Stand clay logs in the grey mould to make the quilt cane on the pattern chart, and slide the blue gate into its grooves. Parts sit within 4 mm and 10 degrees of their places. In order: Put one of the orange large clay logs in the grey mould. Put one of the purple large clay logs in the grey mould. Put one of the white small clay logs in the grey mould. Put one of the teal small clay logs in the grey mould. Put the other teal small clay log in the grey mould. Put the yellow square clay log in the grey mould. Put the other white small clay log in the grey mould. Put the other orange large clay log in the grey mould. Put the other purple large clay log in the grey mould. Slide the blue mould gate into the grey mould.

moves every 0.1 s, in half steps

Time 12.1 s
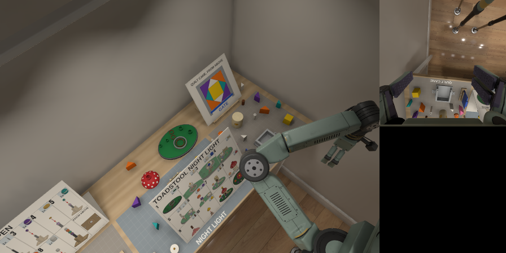C560 R613726345500600500436500424120e530696323

hold
R500494500
R500480500e500482500
R500464500e500464500
R500458500e500454500
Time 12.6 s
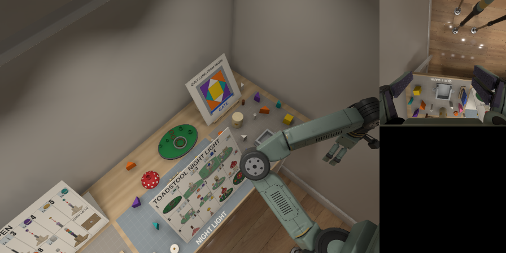C560 R613721345500600500436500424120e531693323

R500464500e500460500
R500478500e500476500
hold
R500500500
hold
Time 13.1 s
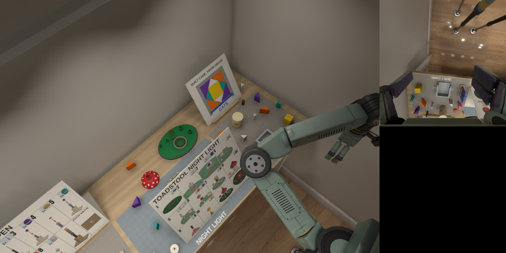C560 R613717345500600500436500424120e530687323

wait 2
B502503501
B506509501
B511516502
B515521503
B519527504
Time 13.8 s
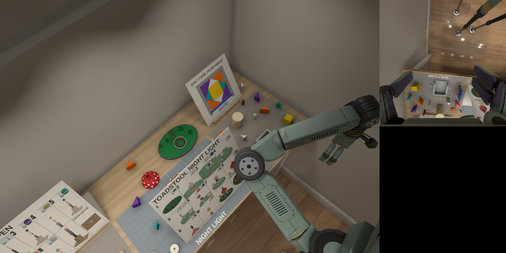C560 R606717343500600500436500423120e523687320

B521531505
B524535506
B527539506
B529542506
B530544507
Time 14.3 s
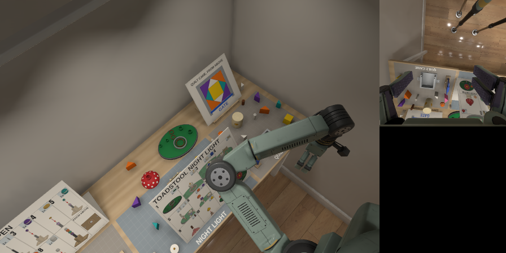C560 R582718336500600500437500422120e500687312

B530544507
B530544507
B530543506
B529541506
B527539506
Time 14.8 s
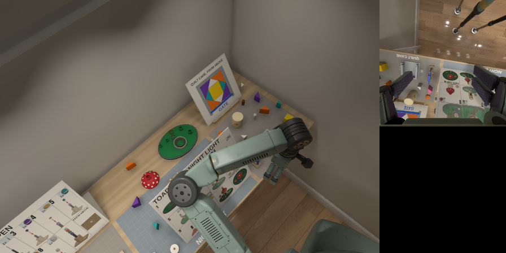C560 R553717328500600500439500420120e472687302

B524535506
B521531505
B518526504
B514521503
B511516503
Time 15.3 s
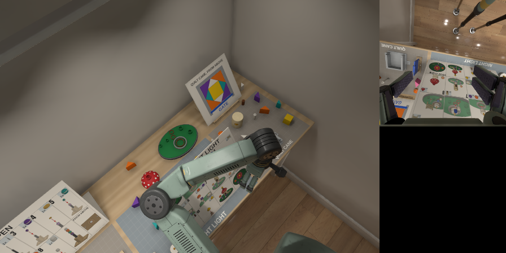C560 R533717322500600500441500419120e452687294

B506509502
hold
hold
R480492510500500500460
R453482524500498500460
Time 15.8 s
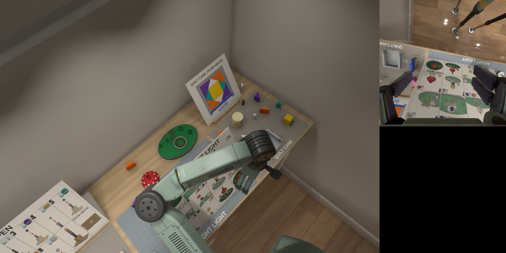C560 R529717321500600500441500419120e449687293

R421470540502494501460e468494465
R405462550504488502460e464474445
R394458556505478503460e467472443
R389458558505472503460e474482452
R389462558508468502460
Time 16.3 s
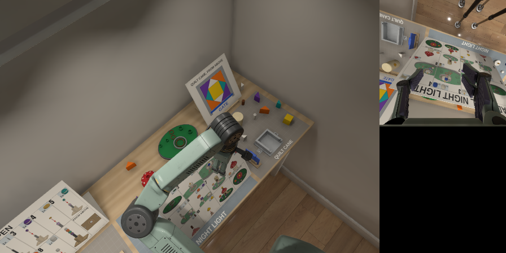C560 R505708334499600503453502412081e441684281

R388468553508468502464
R383478551507468503500
R380492547505468503500
R380512538506468501500
R380530529506468501500
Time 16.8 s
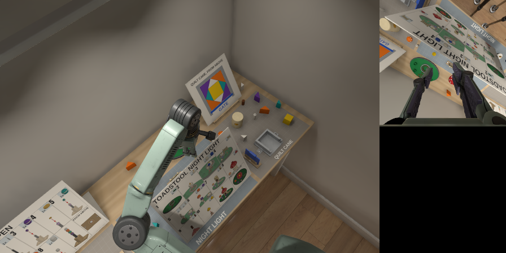C560 R476704347498600507479507403045e435684274

R384550520504468500500
R395564512504470500500e468518451
R396574508503470499500e470516451
R393576507501468498500
R392574513499468497500
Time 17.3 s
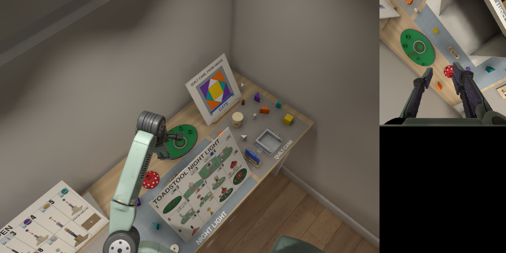C560 R447719350497600509507509401045e427691263

R393570516499470497500
R392566518499472497500
R391566519497470496500
R391566524496470498500
R395564525496472498500
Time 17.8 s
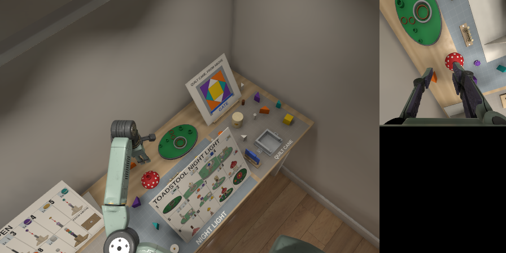C560 R419737355499600505532505406045e425699265

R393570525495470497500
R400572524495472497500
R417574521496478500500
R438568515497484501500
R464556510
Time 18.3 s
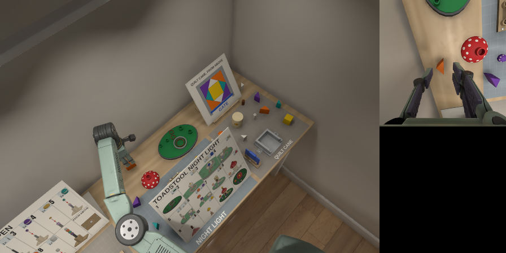C560 R396755360501600500552500415045e429708277

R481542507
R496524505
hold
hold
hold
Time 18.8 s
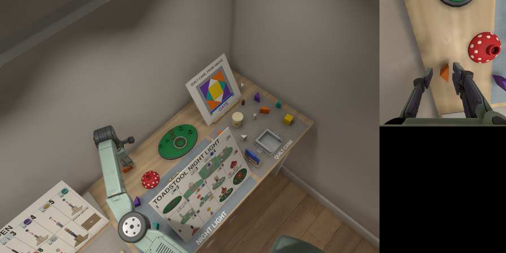C560 R394760361500600500553500415045e429711278

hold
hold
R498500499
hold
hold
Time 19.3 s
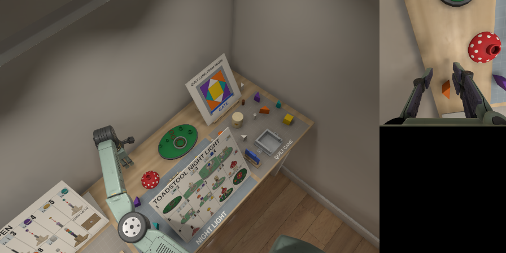C560 R394760361500600500553500415045e429711278

hold
R487498490
R472498476
R451496459500496500500
R442494450
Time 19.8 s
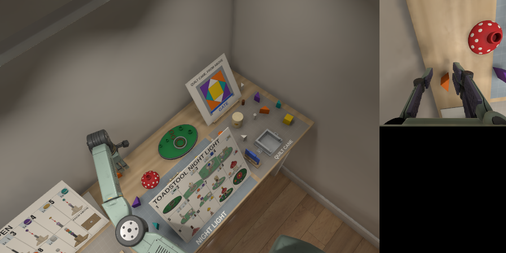C560 R387760355500600500554500416045e427711276

R443492453500496500500
R451492459500496500500
R468502474
R479510483499498502500
R492512494
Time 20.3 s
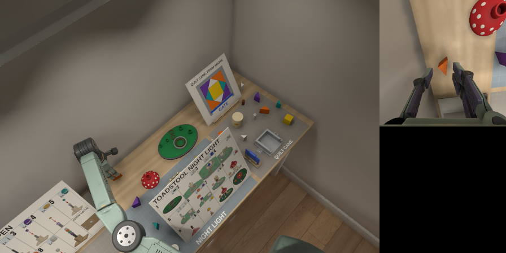C560 R377760348500600500556500417045e425711272

hold
hold
hold
R502520501500502500500
R501538503500506500500
R499542502
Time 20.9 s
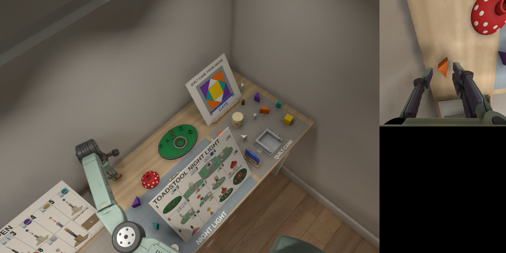C560 R377764348500600500555500416045e425713271

R499530502
R501516498
R501506498
hold
hold
R500500500500500500470
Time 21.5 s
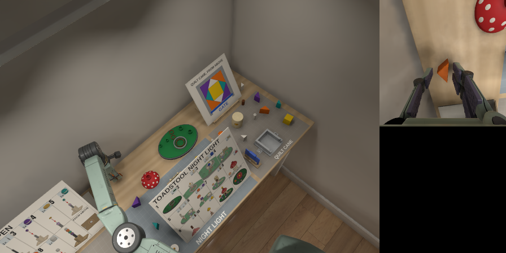C560 R377768348500600500554500416045e424715270

hold
hold
hold
hold
hold
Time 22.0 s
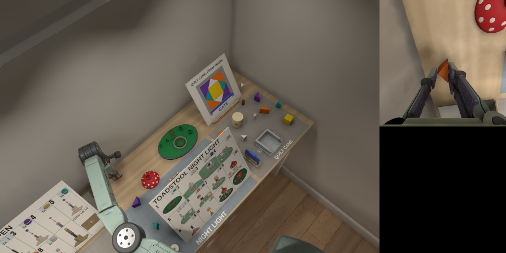C560 R377768348500600500554500416024e424715270

hold
hold
hold
hold
R502474501
R507444503
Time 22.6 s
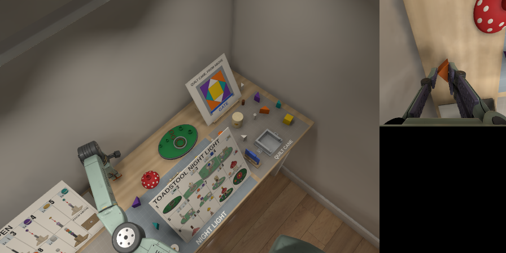C560 R378765348500600500554500416024e424714271

R525410508500502500500
R547394513498504499500
R573392519498508499500
R591410523498510499500
R607430526498510499500
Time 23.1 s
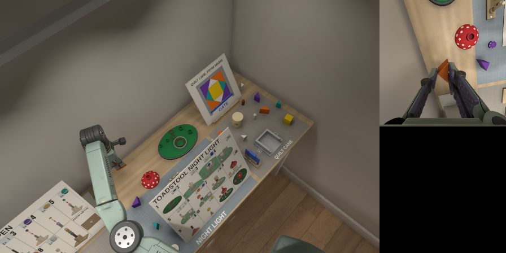C560 R394741352499600500549500413024e427702271

R618444531497510496500
R620458532497512496500
R626466533497512496500
R626472533498510499500
R626472538498510499500
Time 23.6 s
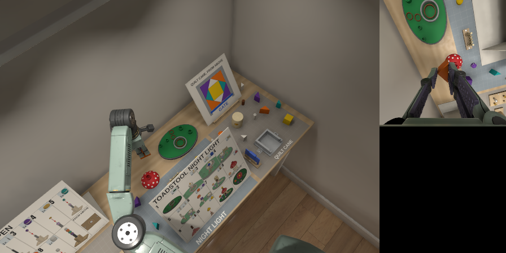C560 R425731360500600498541498409024e430696274

R627472540499512497500
R626474542499512497500
R625478544499512497500
R622478547500510500500
R620478550501510498500
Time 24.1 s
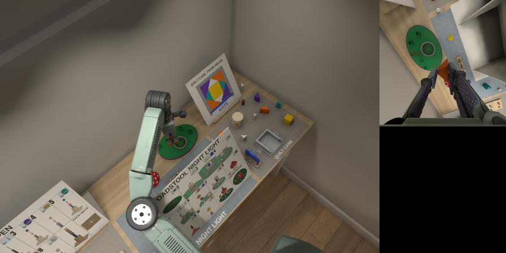C560 R457725371500600497531497405024e441692286

R619480552501512498500
R620484555501512498500
R621488553502512501500
R625494550502512501500
R623502543502510501500
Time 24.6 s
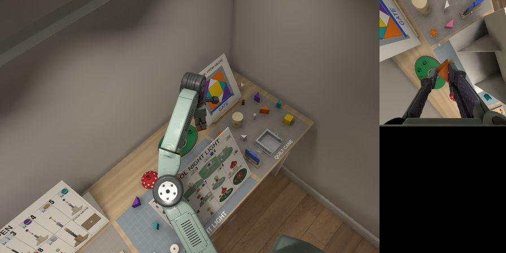C560 R489721384500600497521497402024e461689302

R627510536501510498500
R625516530503512499500
R626522524503512499500
R627526521502512501500
R628532514502512501500
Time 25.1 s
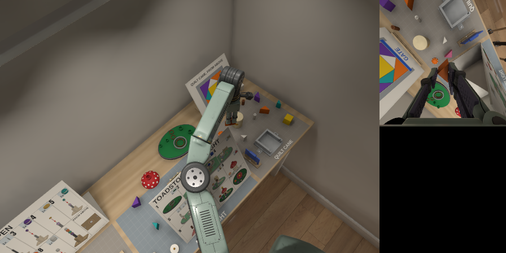C560 R521727390500600498511498401024e482692313

R625536511503512499500
R627542507503512499500
R625548508503512499500
R621558506503512499500
R610564506503512499500
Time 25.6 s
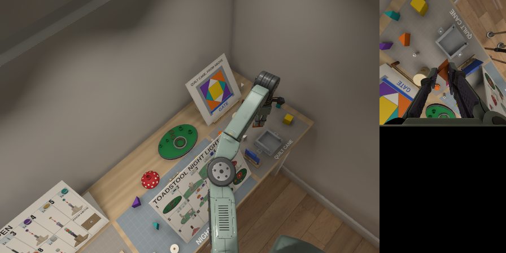C560 R553739392500600499500499400024e503698318

R590570505502510501500
R564568504502506501500
R537558502
R517544501
R506524501
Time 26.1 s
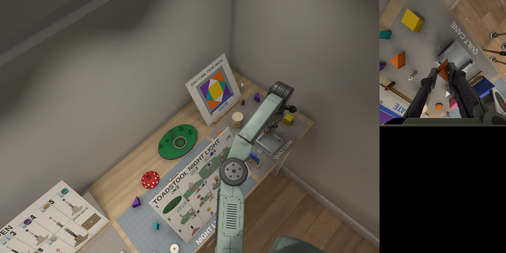C560 R565754392500600500497500400024e513706320

hold
hold
hold
R501504498
R504512497
R504522497
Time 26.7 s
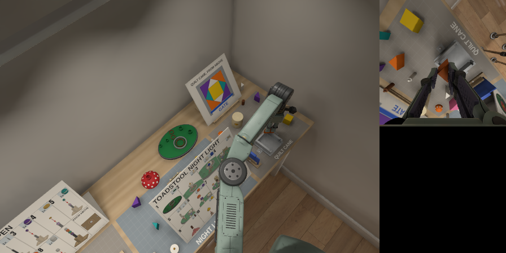C560 R566755392500600500497500400024e513706320

R501532498
R500542500
R500546500
R500538500
R498526499
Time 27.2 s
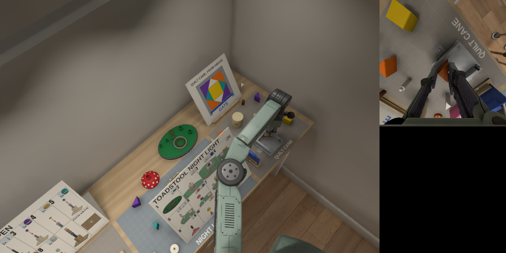C560 R566765392500600500497500400024e510711321

R500512500
hold
hold
R500502500500500500510
R500502500500500500507
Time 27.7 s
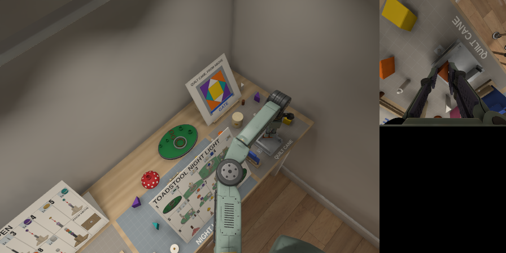C560 R566766392500600500497500400025e510712321

hold
hold
hold
hold
R500486500500500500514
R497472501
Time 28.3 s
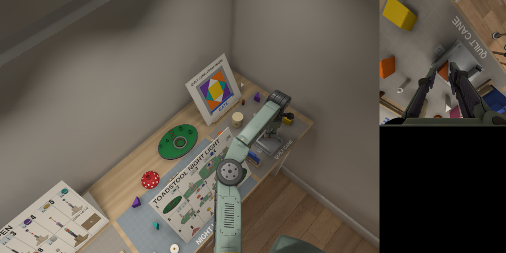C560 R566765392500600500497500400032e510712321

R491456500
R479450499500498500500
R449440496500484500500
R422432496500466500500
R401430495498440499500
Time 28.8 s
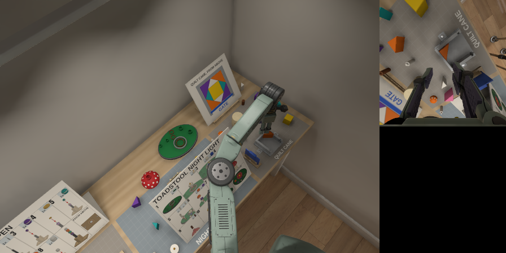C560 R554750391500600500513500401045e502704320

R397438493498422499500
R395444492498412499500
R395448492497412501500
R392450491497410501500
R391456486497412501500
